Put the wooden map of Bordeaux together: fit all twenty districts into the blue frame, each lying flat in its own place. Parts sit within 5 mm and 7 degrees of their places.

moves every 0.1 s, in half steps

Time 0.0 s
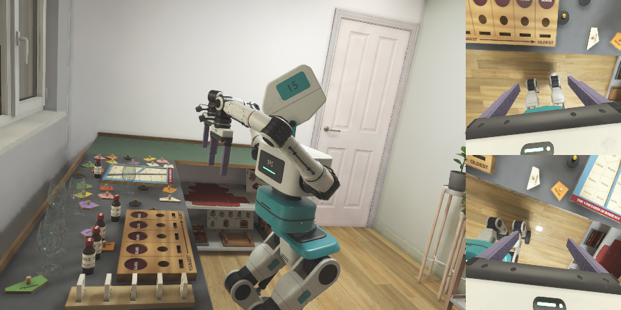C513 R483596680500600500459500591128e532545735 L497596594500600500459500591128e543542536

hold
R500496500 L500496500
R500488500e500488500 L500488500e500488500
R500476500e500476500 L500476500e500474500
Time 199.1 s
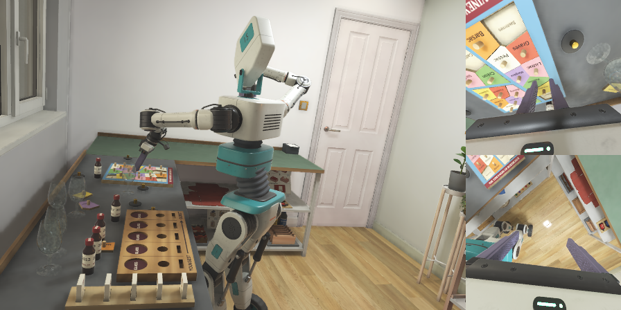C513 R525552758500600500552500585128e598501749 L391638691460592502497501400031e421558618

L580492428498464492500
L580490426498464492500
L582492426500466492500
L580494426500466492500
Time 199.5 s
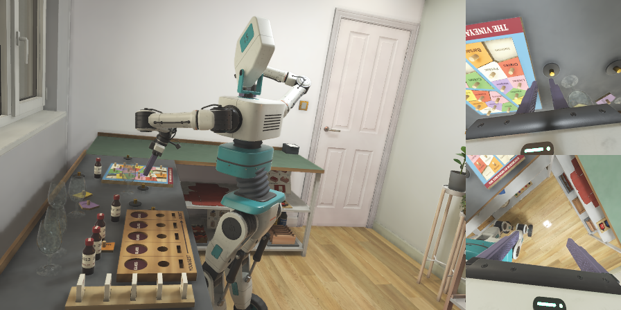C513 R525552758500600500552500585128e598502749 L408636675465594493523501403031e418558609

L576494426500464492500
L570494423500464492500e496502458
L553496413500464492500e497498444
L533498404500464492500
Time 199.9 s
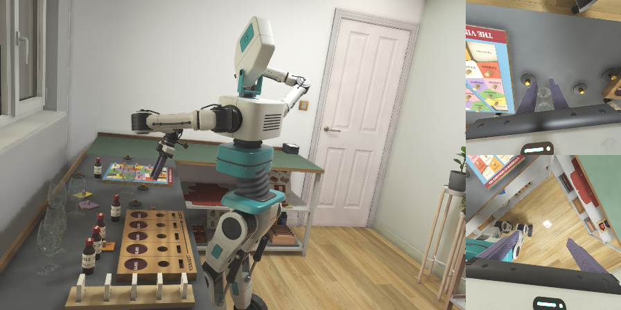C513 R525552758500600500552500585128e598501749 L421634658473595486548501412031e418558598

L517502397502466492500
L507502394502466492500
L506500392502466492500
L504500392502466494500
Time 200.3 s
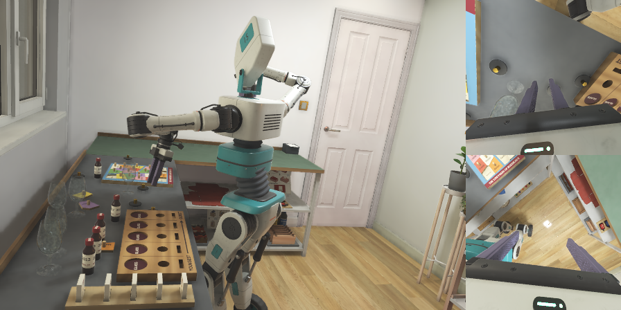C513 R525552758500600500552500585128e598501749 L423635634482597483569501427031e420558576

L501502394502464494500
L503502394504464494500
L503500394504466496500
L503500394504466496500
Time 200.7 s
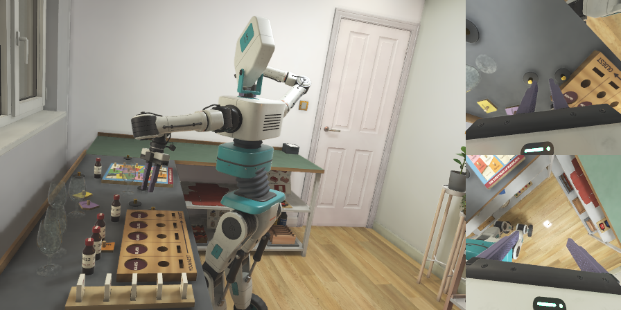C513 R525552758500600500552500585128e598501749 L424635611489598483586500448031e431554552

L501500394504466496500
L501500394504466496500
L503500394504466498500
L501500394506466498500
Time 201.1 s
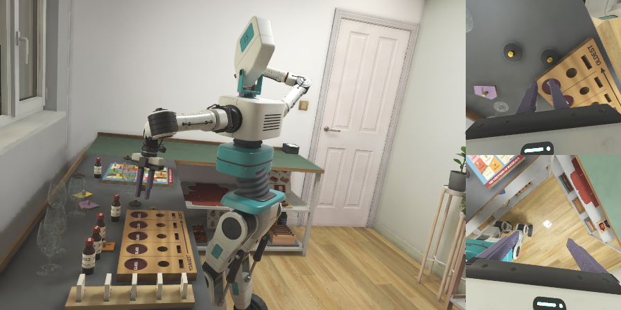C513 R525552758500600500552500585128e598501749 L424635588495599486596500472031e450546533

L502500392506466498500e599470443
L502500392506466498500
L503500396506466498500
L503502394504466498500
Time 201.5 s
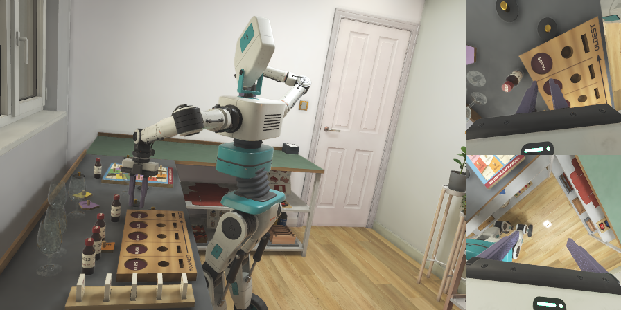C513 R525552758500600500552500585128e598501749 L425635565500600490600500498031e472540522

L501500394504466500500
L502500392506466502500
L502500392506466502500e560492493
L501500394506466500500e550500495
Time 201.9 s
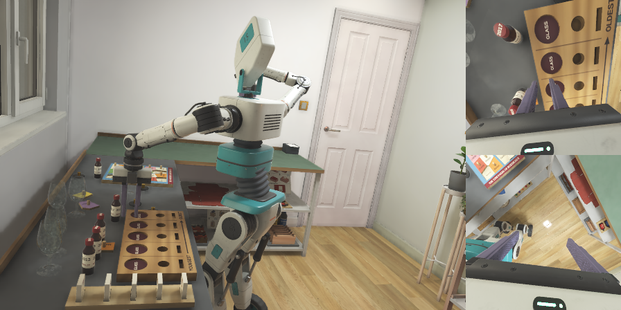C513 R525552758500600500552500585128e598501749 L426635541501600495597500524031e487536520

L501500398506466502500e538500498
L497502400504468502500e524500499
L484504415502474502500e504512498
L467506434502482502500
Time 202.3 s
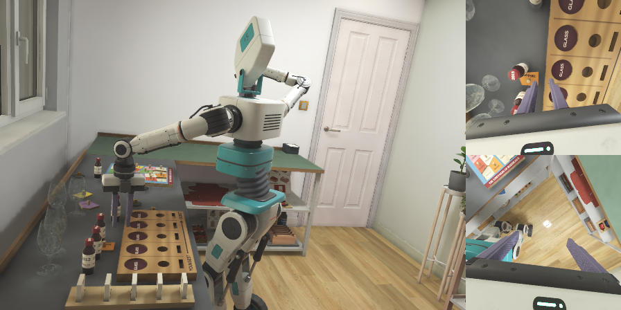C513 R525552758500600500552500585128e598501749 L423635521500600500590500545031e492537519

L454516460502490500500
L449522479500496500500
L460528492
L478530497
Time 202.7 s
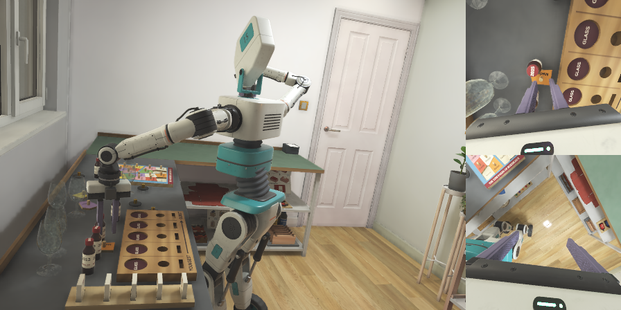C513 R525552758500600500552500585128e598501749 L415641517501600500588499547031e482540520

L490522497
L496512500
hold
hold
hold
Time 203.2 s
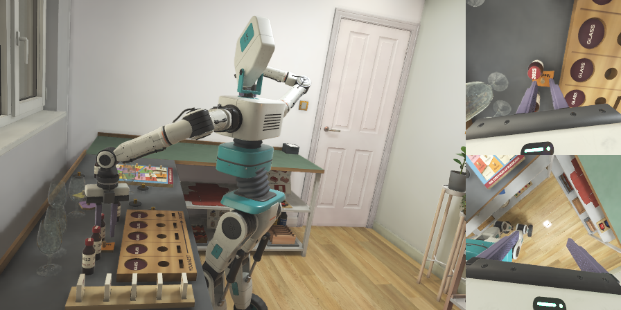C513 R525552758500600500552500585128e598501749 L414643516500600500588500547031e480541520

L498510498
L498522498
L498530500
L498532500
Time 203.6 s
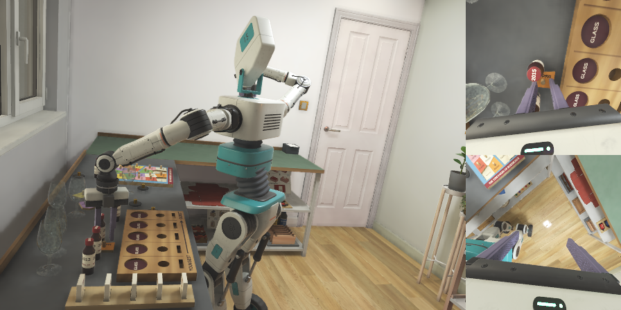C513 R525552758500600500552500585128e598501749 L413647516500600500588500547031e478542521

L500524500
L500514500e500508500
L500508500
L500502500
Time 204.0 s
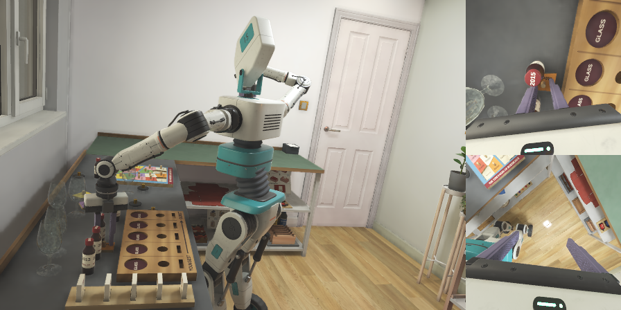C513 R525552758500600500552500585128e598501749 L413651516500600500588500547031e476543521

hold
L500500500500498500469
hold
hold
